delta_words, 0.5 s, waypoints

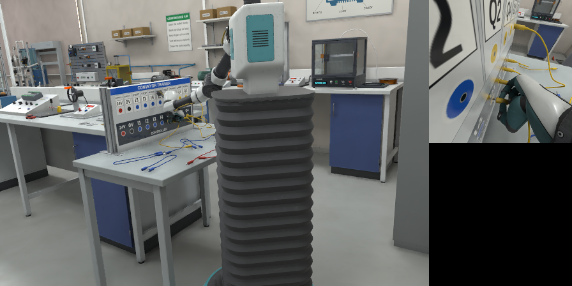R -277 394 2087, -40 87 30, 60 0 80, 0, tips 11 37 104, 19 55 107, 7 45 63, -10 43 56, -22 42 51. Base. Camera 1256, -1 25 97, 100 6 0

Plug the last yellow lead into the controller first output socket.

R right 7 down 1 near 7 ccw 1 open 7t508493503i499507501m499499511r500497511l501498505 B500500501
